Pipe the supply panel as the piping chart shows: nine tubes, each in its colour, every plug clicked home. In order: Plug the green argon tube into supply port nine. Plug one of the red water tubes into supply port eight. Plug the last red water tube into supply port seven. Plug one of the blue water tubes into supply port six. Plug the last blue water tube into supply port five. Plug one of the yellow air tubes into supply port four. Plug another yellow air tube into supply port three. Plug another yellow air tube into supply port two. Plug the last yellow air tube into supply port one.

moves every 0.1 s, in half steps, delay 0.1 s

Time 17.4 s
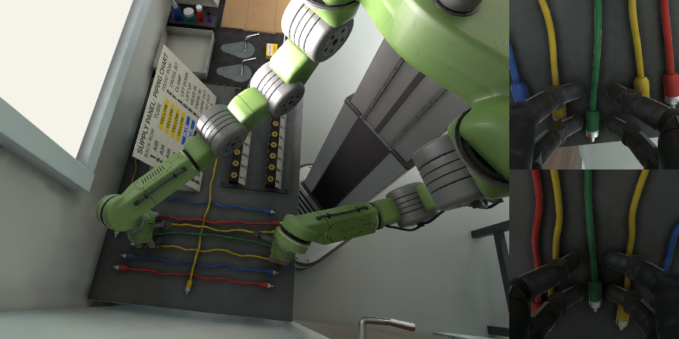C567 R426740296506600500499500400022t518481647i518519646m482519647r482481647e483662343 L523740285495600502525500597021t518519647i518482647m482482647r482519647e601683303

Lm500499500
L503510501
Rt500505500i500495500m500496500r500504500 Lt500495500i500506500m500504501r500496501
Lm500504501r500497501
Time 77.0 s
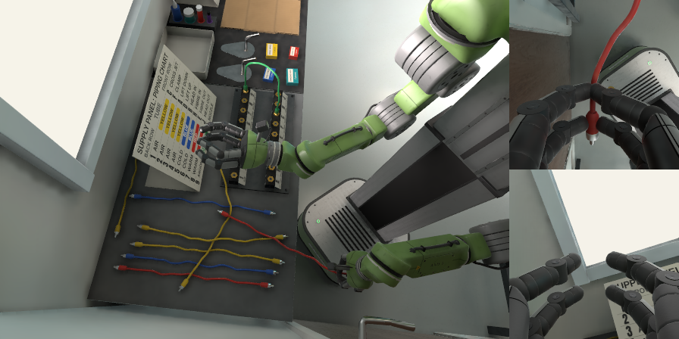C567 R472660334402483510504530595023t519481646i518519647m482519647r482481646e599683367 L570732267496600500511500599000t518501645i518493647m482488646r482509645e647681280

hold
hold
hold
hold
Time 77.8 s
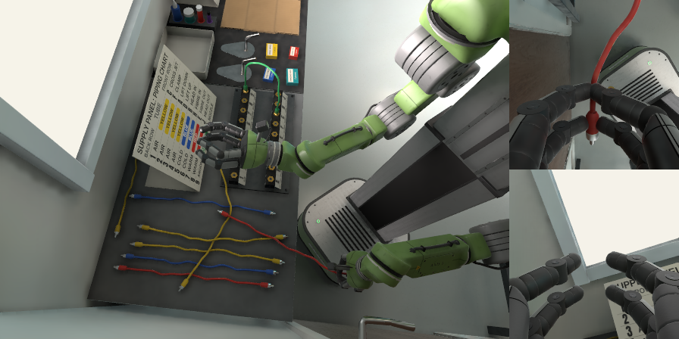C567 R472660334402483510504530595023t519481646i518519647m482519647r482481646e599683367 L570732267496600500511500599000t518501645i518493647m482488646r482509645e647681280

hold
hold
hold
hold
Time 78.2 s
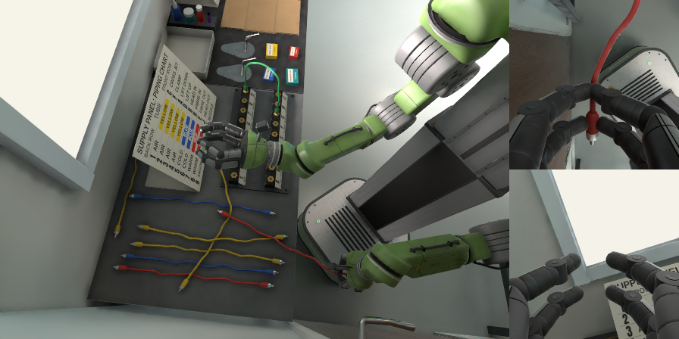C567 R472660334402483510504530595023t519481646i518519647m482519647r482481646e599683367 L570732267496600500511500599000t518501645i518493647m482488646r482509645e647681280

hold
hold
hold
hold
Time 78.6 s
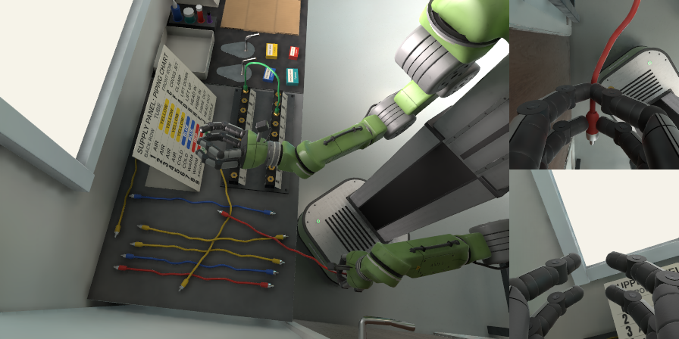C567 R472660334402483510504530595023t519481646i518519647m482519647r482481646e599683367 L570732267496600500511500599000t518501645i518493647m482488646r482509645e647681280

hold
hold
hold
hold
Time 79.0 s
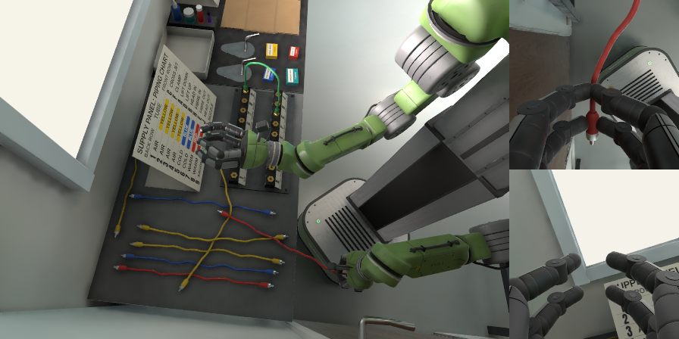C567 R472660334402483510504530595023t519481646i518519647m482519647r482481646e599683367 L570732267496600500511500599000t518501645i518493647m482488646r482509645e647681280

hold
hold
hold
hold
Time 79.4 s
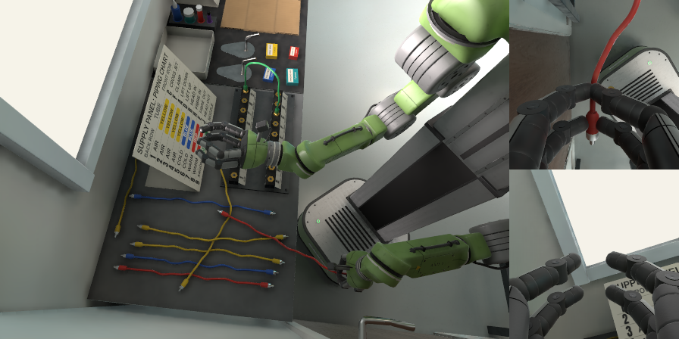C567 R472660334402483510504530595023t519481646i518519647m482519647r482481646e599683367 L570732267496600500511500599000t518501645i518493647m482488646r482509645e647681280

hold
hold
hold
hold
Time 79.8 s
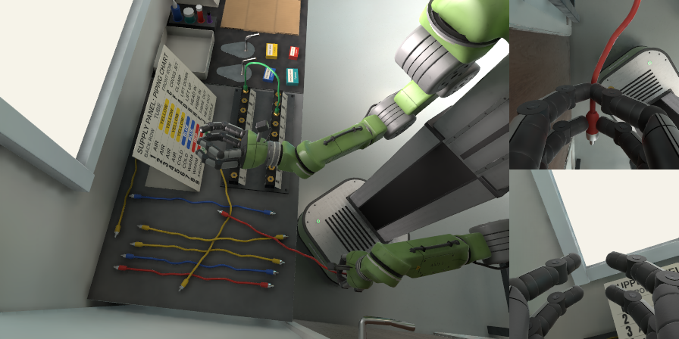C567 R472660334402483510504530595023t519481646i518519647m482519647r482481646e599683367 L570732267496600500511500599000t518501645i518493647m482488646r482509645e647681280

hold
hold
hold
hold
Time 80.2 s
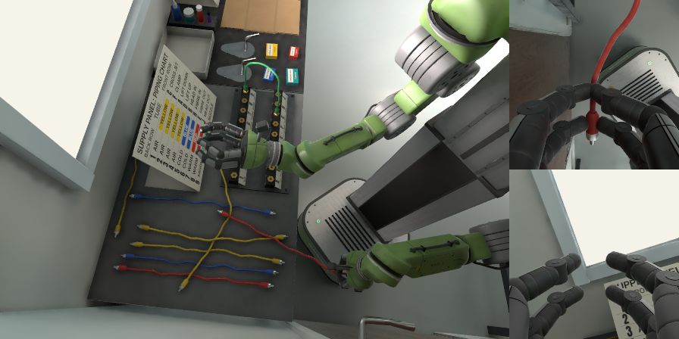C567 R472660334402483510504530595023t519481646i518519647m482519647r482481646e599683367 L570732267496600500511500599000t518501645i518493647m482488646r482509645e647681280

hold
hold
hold
hold
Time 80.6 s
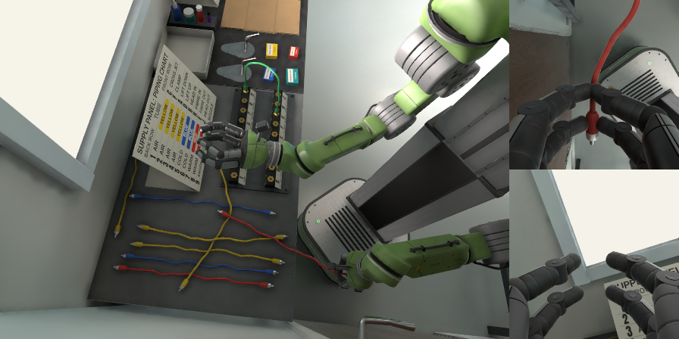C567 R472660334402483510504530595023t519481646i518519647m482519647r482481646e599683367 L570732267496600500511500599000t518501645i518493647m482488646r482509645e647681280

hold
hold
hold
hold
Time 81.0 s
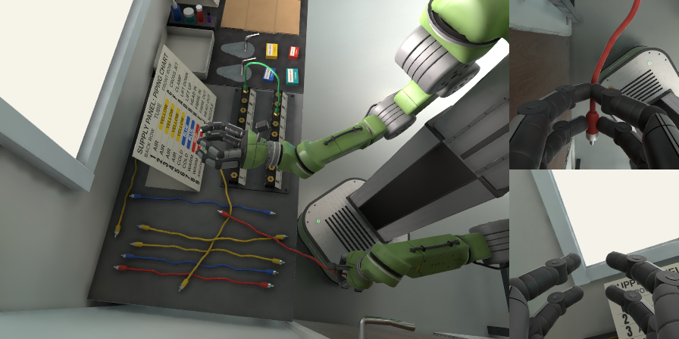C567 R472660334402483510504530595023t519481646i518519647m482519647r482481646e599683367 L570732267496600500511500599000t518501645i518493647m482488646r482509645e647681280

hold
hold
hold
hold
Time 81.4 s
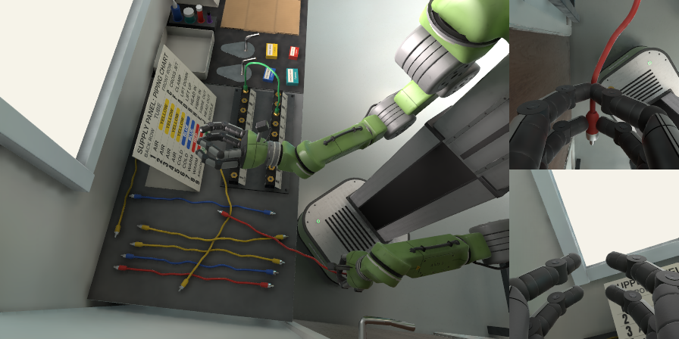C567 R472660334402483510504530595023t519481646i518519647m482519647r482481646e599683367 L570732267496600500511500599000t518501645i518493647m482488646r482509645e647681280

hold
hold
hold
hold
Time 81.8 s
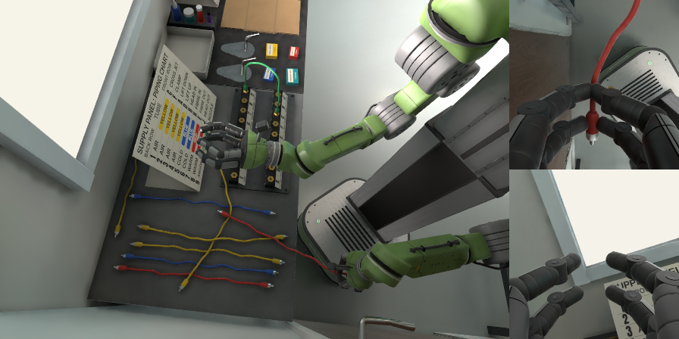C567 R472660334402483510504530595023t519481646i518519647m482519647r482481646e599683367 L570732267496600500511500599000t518501645i518493647m482488646r482509645e647681280

hold
hold
hold
hold
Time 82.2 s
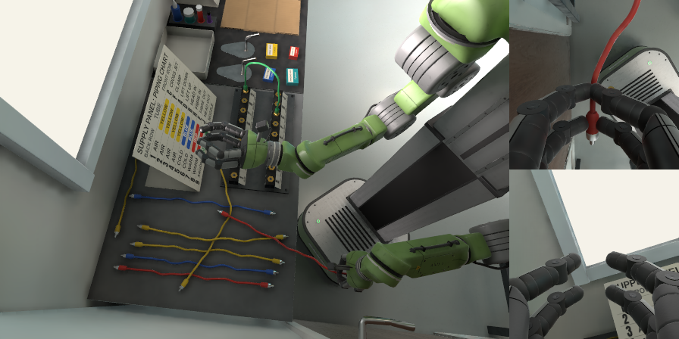C567 R472660334402483510504530595023t519481646i518519647m482519647r482481646e599683367 L570732267496600500511500599000t518501645i518493647m482488646r482509645e647681280

hold
R498522475507490502500
R492548450515480501500
R490566432522474501500
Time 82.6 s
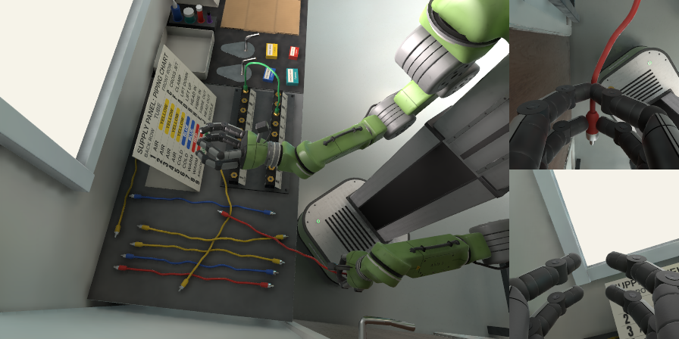C567 R472662333402482507502528596023t519481646i518519647m482519647r482481646e599684367 L570732267496600500511500599000t518501645i518493647m482488646r482509645e647681280

R489572424523470501500
R488576420523468501500
R486574420523468501500
R487570424525466500500
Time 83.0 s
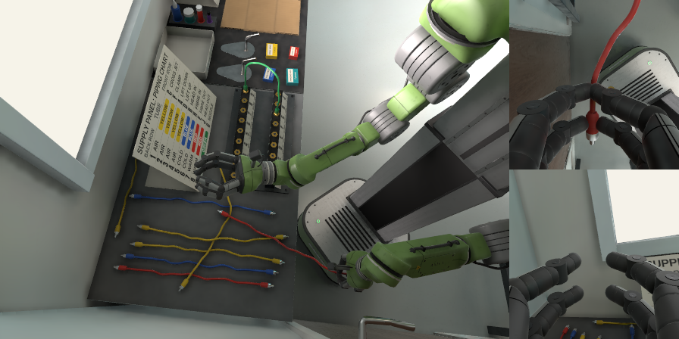C567 R469676317403482485482513598023t519481646i518519647m482519647r482481646e597689365 L570732267496600500511500599000t518501645i518493647m482488646r482509645e647681280

R488566428527466497500
R488560434526466495500
R488554441526468495500
R488548451528468495500
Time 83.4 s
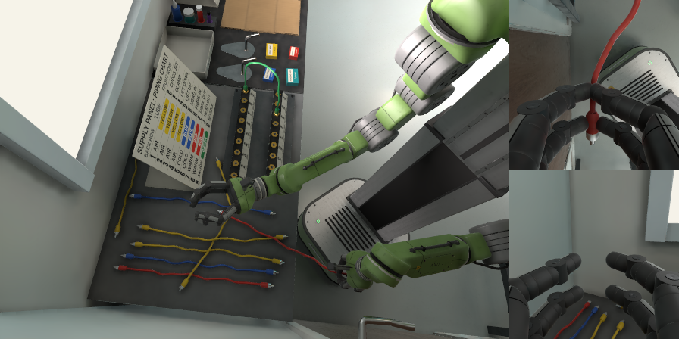C567 R467691300409488460461496592023t519481646i518519647m482519647r482481646e591696362 L570732267496600500511500599000t518501645i518493647m482488646r482509645e647681280

R488544460527468493500
R491540467527468493500
R495536472527468493500
R497530480527468491500
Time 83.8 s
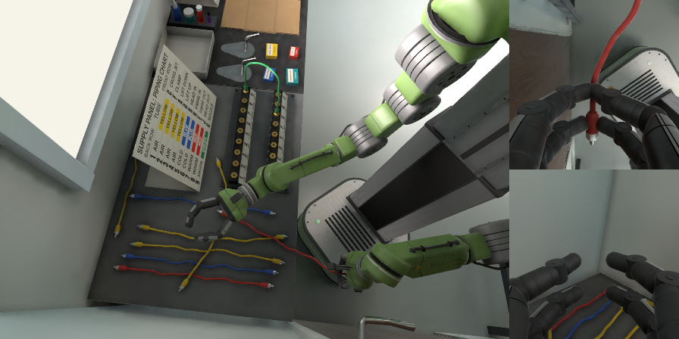C567 R464701290420501440441481579023t519481646i518519647m482519647r482481646e585699359 L570732267496600500511500599000t518501645i518493647m482488646r482509645e647681280

R498528488527470491500
R500526494527470491500
R503526497527470491500
R504522501527470493500
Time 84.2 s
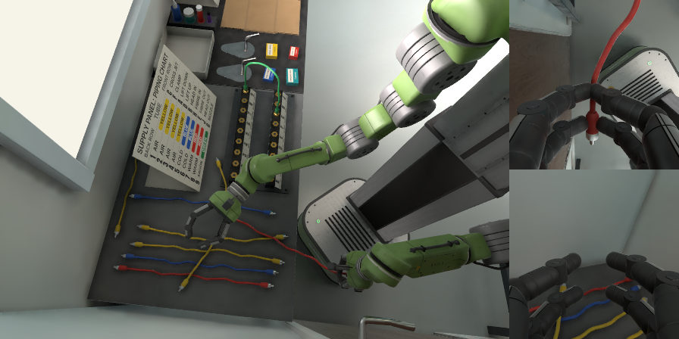C567 R464708287435518426425472559023t519481646i518519647m482519647r482481646e578698358 L570732267496600500511500599000t518501645i518493647m482488646r482509645e647681280

R506520504527470493500
R508518506529470492500
R511516507530470494500
R512514511530472494500
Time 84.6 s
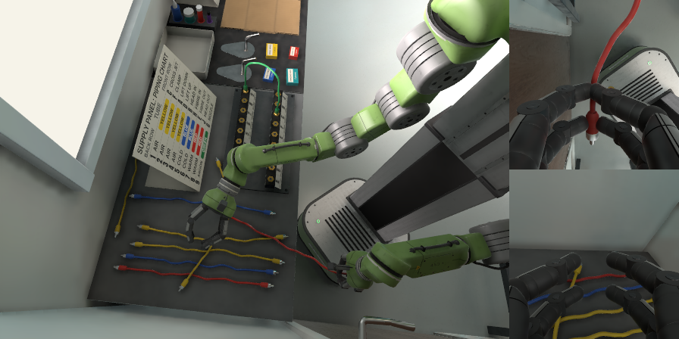C567 R466713287453536419413466536023t519481646i518519647m482519647r482481646e570695357 L570732267496600500511500599000t518501645i518493647m482488646r482509645e647681280

R513514513530472494500
R513512514530472496500
R513512514528472497500
R513512514529472499500
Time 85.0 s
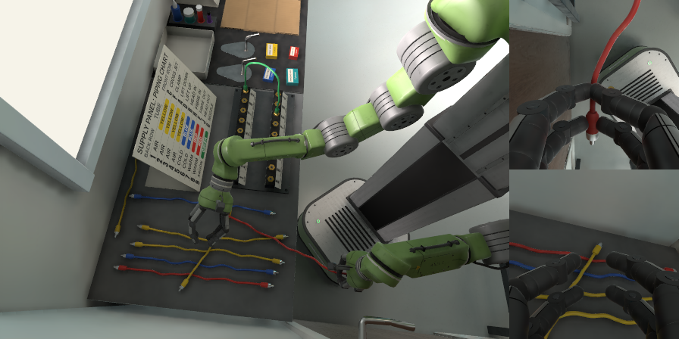C567 R468717290471554421407464510023t519481646i518519647m482519647r482481646e562691356 L570732267496600500511500599000t518501645i518493647m482488646r482509645e647681280

R514510516529470499500
R517510518530470501500
R517508518530472501500
R517508518530472502500
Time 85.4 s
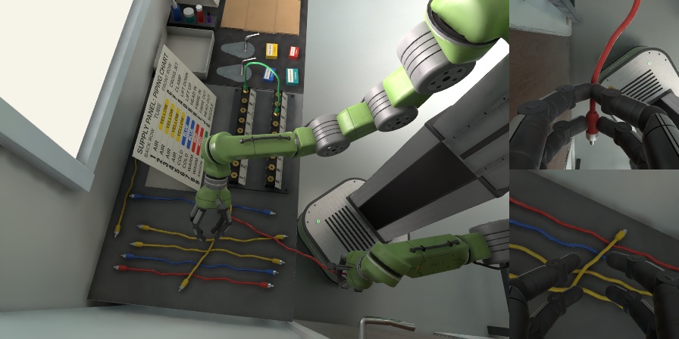C567 R471721293487569429408465483023t519481646i518519647m482519647r482481646e554687354 L570732267496600500511500599000t518501645i518493647m482488646r482509645e647681280

R517506518530472502500
R518508517528472503500
R519508519528472503500
R517506520529470505500
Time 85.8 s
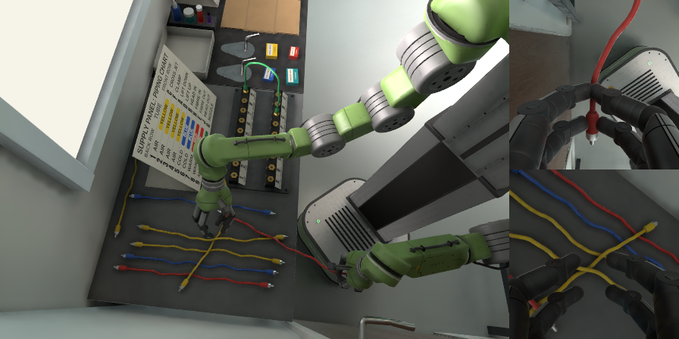C567 R475723298498583444415469458023t519481646i518519647m482519647r482481646e550683352 L570732267496600500511500599000t518501645i518493647m482488646r482509645e647681280

R517506520529470505500
R519508519529472505500
R519506519529472505500
R519504519529472505500
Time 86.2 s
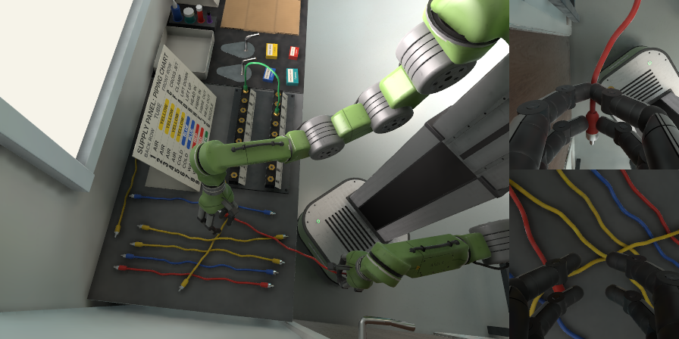C567 R479725302505593462427477436023t519481646i518519647m482519647r482481646e548681349 L570732267496600500511500599000t518501645i518493647m482488646r482509645e647681280

R519506519529472505500
R520506521527472506500
R519506519527472506500
R516504516525476504500
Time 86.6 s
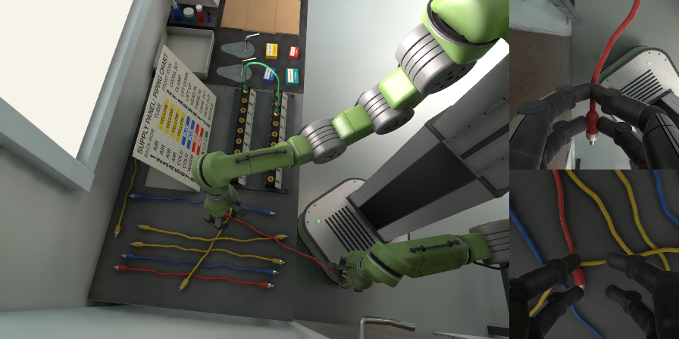C567 R482727307506598483443490419023t519481646i518519647m482519647r482481646e549680345 L570732267496600500511500599000t518501645i518493647m482488646r482509645e647681280

R513502513520480502500
R507500508511490501500
hold
hold
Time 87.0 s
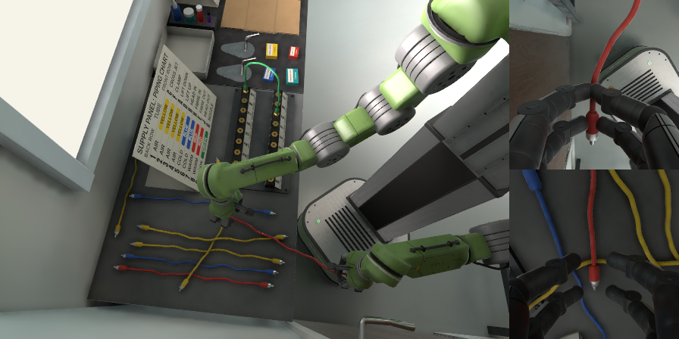C567 R484728310505600497455500411023t519481646i518519647m482519647r482481646e550680343 L570732267496600500511500599000t518501645i518493647m482488646r482509645e647681280

hold
hold
R503498501
L503498501
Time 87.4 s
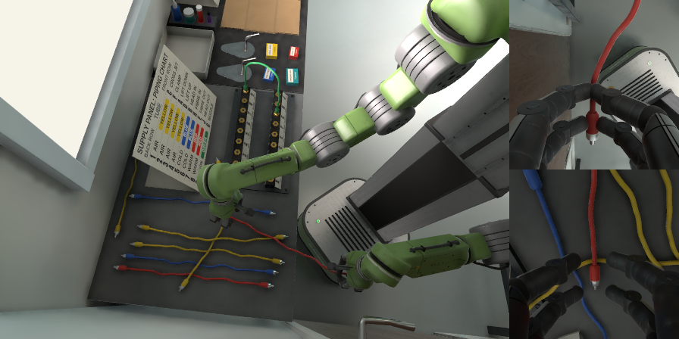C567 R484728310505600498455500411023t519481646i518519647m482519647r482481646e550680343 L570732267496600500511500599000t518501645i518493647m482488646r482509645e647681280

hold
R503498501
hold
L503500501
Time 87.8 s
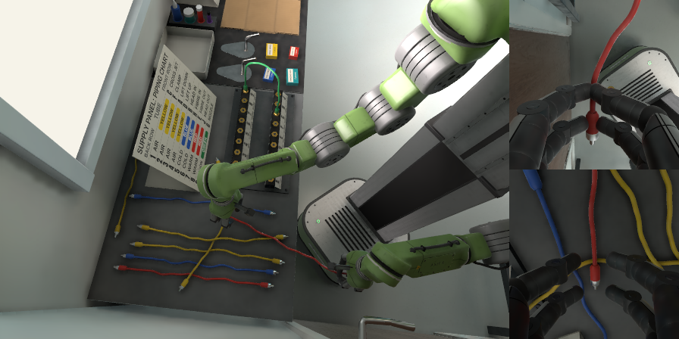C567 R484728310505600498455500411023t519481646i518519647m482519647r482481646e550680343 L570732267496600500511500599000t518501645i518493647m482488646r482509645e648681280

hold
hold
hold
hold
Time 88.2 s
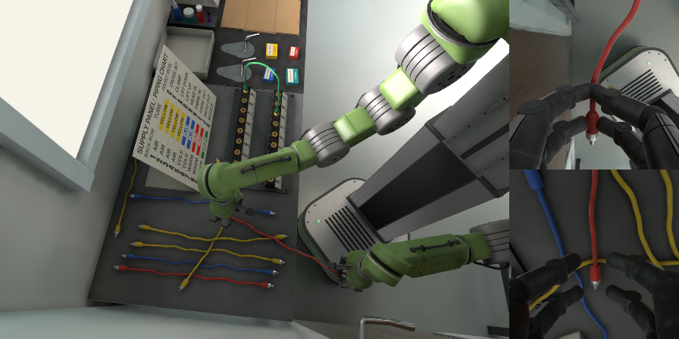C567 R484728310505600498455500411023t519481646i518519647m482519647r482481646e550680343 L570732267496600500511500599000t518501645i518493647m482488646r482509645e648681280

hold
hold
hold
hold
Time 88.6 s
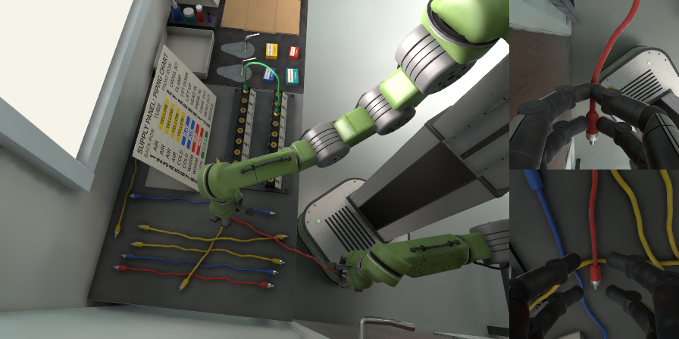C567 R484728310505600498455500411023t519481646i518519647m482519647r482481646e550680343 L570732267496600500511500599000t518501645i518493647m482488646r482509645e648681280

hold
hold
hold
hold
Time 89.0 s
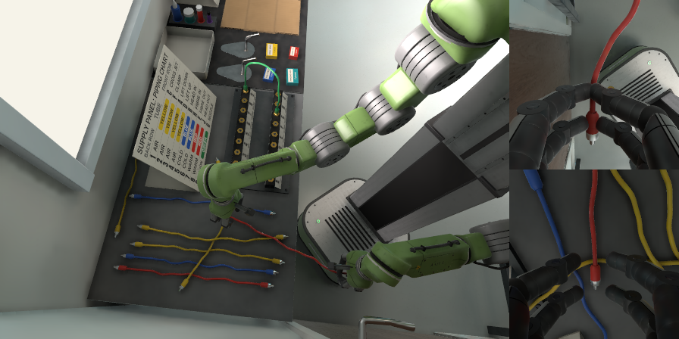C567 R484728310505600498455500411023t519481646i518519647m482519647r482481646e550680343 L570732267496600500511500599000t518501645i518493647m482488646r482509645e648681280

hold
hold
hold
hold
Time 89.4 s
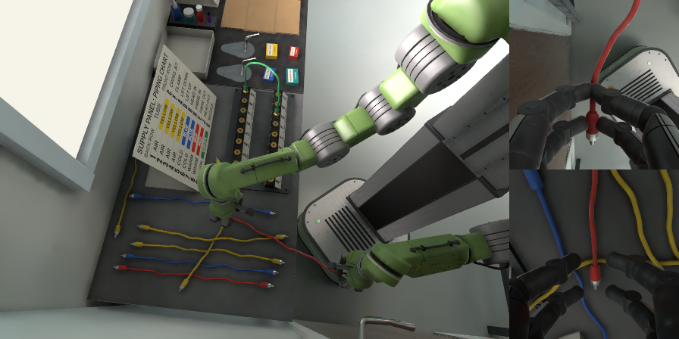C567 R484728310505600498455500411023t519481646i518519647m482519647r482481646e550680343 L570732267496600500511500599000t518501645i518493647m482488646r482509645e648681280

hold
hold
hold
hold
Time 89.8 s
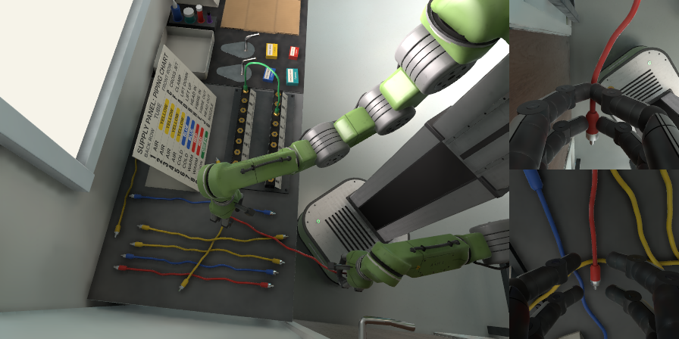C567 R484728310505600498455500411023t519481646i518519647m482519647r482481646e550680343 L570732267496600500511500599000t518501645i518493647m482488646r482509645e648681280

hold
hold
hold
hold
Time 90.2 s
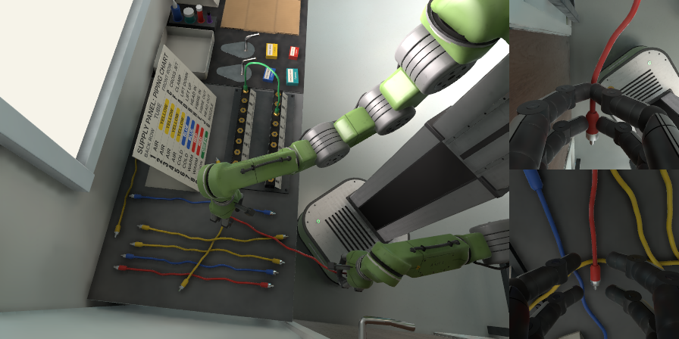C567 R484728310505600498455500411023t519481646i518519647m482519647r482481646e550680343 L570732267496600500511500599000t518501645i518493647m482488646r482509645e648681280

hold
hold
hold
hold
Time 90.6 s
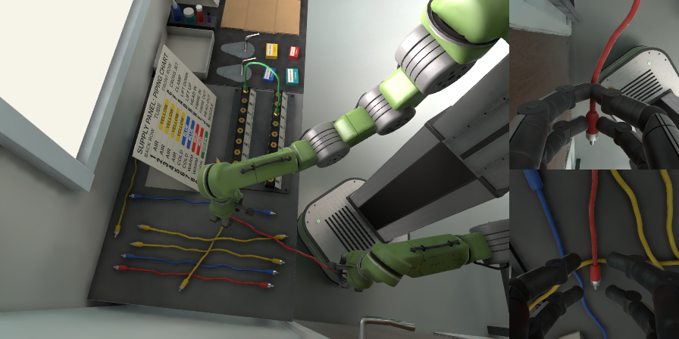C567 R484728310505600498455500411023t519481646i518519647m482519647r482481646e550680343 L570732267496600500511500599000t518501645i518493647m482488646r482509645e648681280

hold
hold
hold
hold
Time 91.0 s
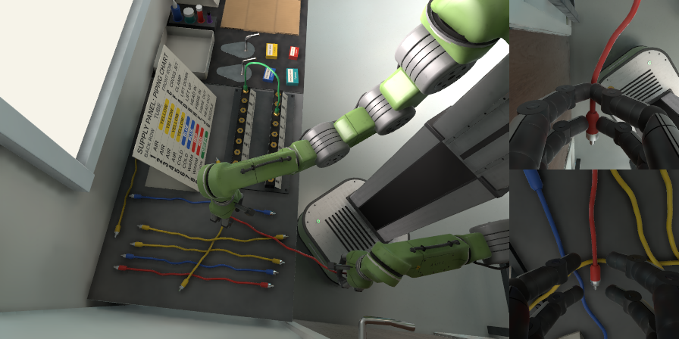C567 R484728310505600498455500411023t519481646i518519647m482519647r482481646e550680343 L570732267496600500511500599000t518501645i518493647m482488646r482509645e648681280

hold
hold
hold
hold
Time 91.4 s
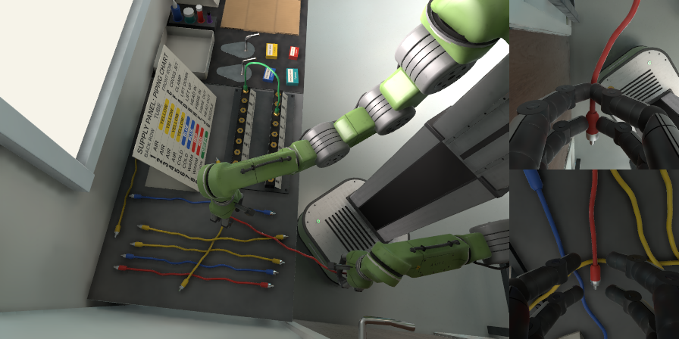C567 R484728310505600498455500411023t519481646i518519647m482519647r482481646e550680343 L570732267496600500511500599000t518501645i518493647m482488646r482509645e648681280

hold
hold
hold
hold
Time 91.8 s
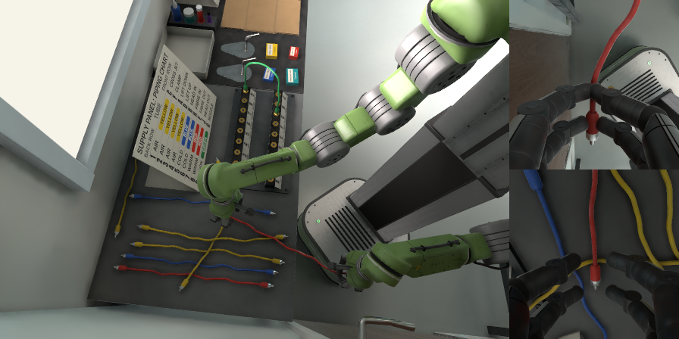C567 R484728310505600498455500411023t519481646i518519647m482519647r482481646e550680343 L570732267496600500511500599000t518501645i518493647m482488646r482509645e648681280

hold
hold
hold
hold
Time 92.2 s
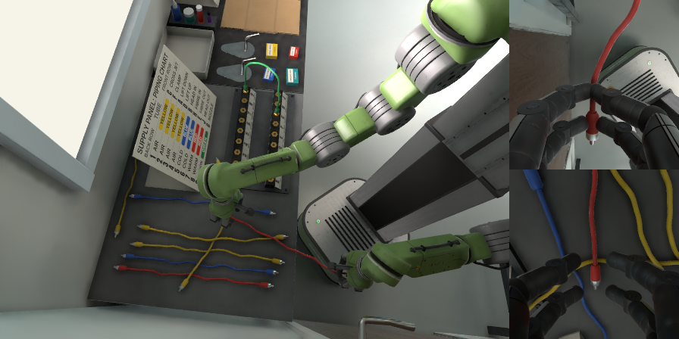C567 R484728310505600498455500411023t519481646i518519647m482519647r482481646e550680343 L570732267496600500511500599000t518501645i518493647m482488646r482509645e648681280

hold
hold
hold
hold
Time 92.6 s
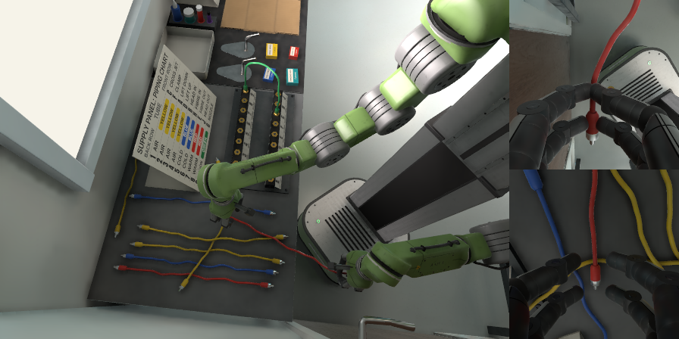C567 R484728310505600498455500411023t519481646i518519647m482519647r482481646e550680343 L570732267496600500511500599000t518501645i518493647m482488646r482509645e648681280

hold
hold
hold
hold
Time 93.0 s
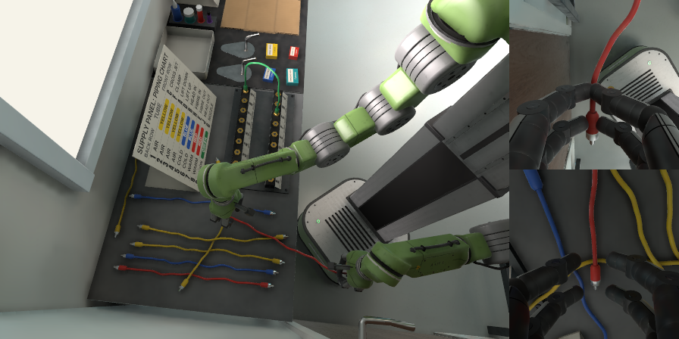C567 R484728310505600498455500411023t519481646i518519647m482519647r482481646e550680343 L570732267496600500511500599000t518501645i518493647m482488646r482509645e648681280

hold
hold
hold
hold
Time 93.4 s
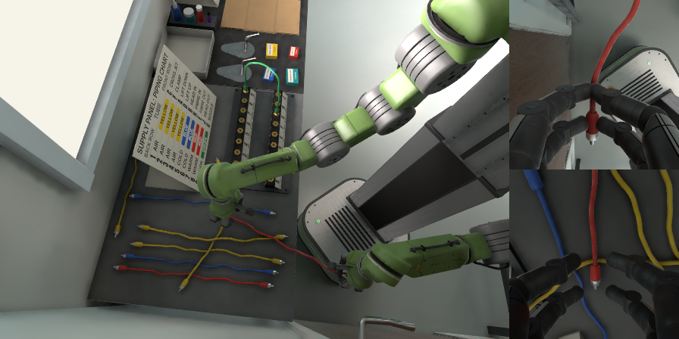C567 R484728310505600498455500411023t519481646i518519647m482519647r482481646e550680343 L570732267496600500511500599000t518501645i518493647m482488646r482509645e648681280

hold
hold
hold
hold
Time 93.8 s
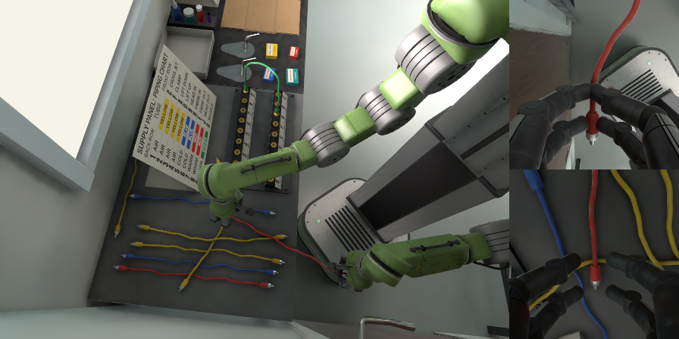C567 R484728310505600498455500411023t519481646i518519647m482519647r482481646e550680343 L570732267496600500511500599000t518501645i518493647m482488646r482509645e648681280

hold
hold
hold
hold
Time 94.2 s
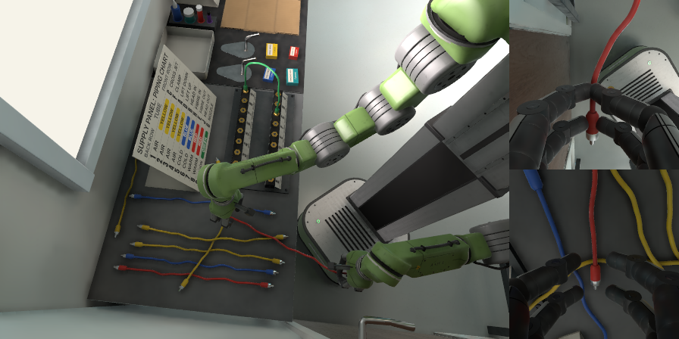C567 R484728310505600498455500411023t519481646i518519647m482519647r482481646e550680343 L570732267496600500511500599000t518501645i518493647m482488646r482509645e648681280

hold
hold
hold
hold
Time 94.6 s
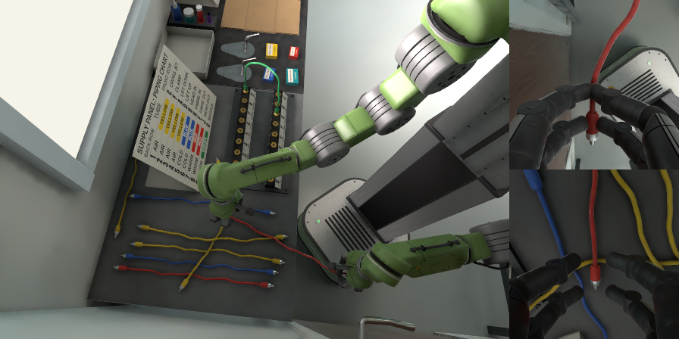C567 R484728310505600498455500411023t519481646i518519647m482519647r482481646e550680343 L570732267496600500511500599000t518501645i518493647m482488646r482509645e648681280

hold
hold
hold
hold
